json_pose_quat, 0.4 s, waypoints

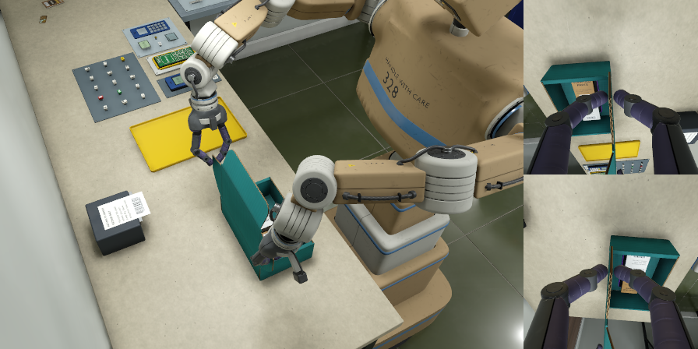R 535 -152 176, 3 26 -97, -100 -2 -4, 6, tips 0 -12 146, 0 11 147. L 536 153 177, 4 -26 -96, 100 -1 4, 6, tips 0 12 146, 0 -11 146. Base. Camera 786 568 1053, -30 -55 -78, -89 45 2
{"right": {"position": [0.535, -0.152, 0.176], "rotation": [0.106, -0.711, 0.691, 0.079], "gripper": 0.006, "thumb": [0.000, -0.012, 0.146], "index": [0.000, 0.011, 0.147]}, "left": {"position": [0.536, 0.153, 0.177], "rotation": [0.107, 0.707, 0.695, -0.078], "gripper": 0.006, "thumb": [0.000, 0.012, 0.146], "index": [0.000, -0.011, 0.146]}, "base": [0.000, 0.000, 0.000]}

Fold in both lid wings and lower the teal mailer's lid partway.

{"right": {"gripper": 0.000, "thumb": [0.000, -0.007, 0.146], "index": [0.000, 0.005, 0.147]}, "left": {"position": [0.535, 0.153, 0.177], "gripper": 0.000, "thumb": [0.000, 0.005, 0.146], "index": [0.000, -0.007, 0.147]}}
